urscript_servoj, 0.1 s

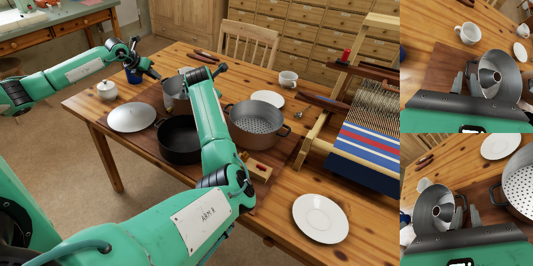R joints 55 -2 -57 64 -157 61 57, 773 124 122, 61 28 -74, 8 -95 -30, 19. L joints 34 42 -25 85 -131 60 26, 747 396 116, 64 -18 -75, 8 -95 30, 19. Torso joints 644. Base. Camera 161 -357 661, 55 48 -68, 65 -76 0
servoj([0.9555, -0.0423, -0.9975, 1.1151, -2.7433, 1.0718, 0.9865]) # right
rq_move(210) # right
servoj([0.5856, 0.7273, -0.4325, 1.4768, -2.2846, 1.0515, 0.4468]) # left
rq_move(212) # left
set_torso([0.644])
set_base([0.000, 0.000, 0.0000])

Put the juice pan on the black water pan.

servoj([1.0048, -0.0565, -1.0736, 1.0186, -2.6781, 0.9978, 1.0008]) # right
servoj([0.6121, 0.6943, -0.4473, 1.4166, -2.2975, 1.0336, 0.4304]) # left
set_torso([0.643])
set_base([0.000, 0.000, -0.0001])
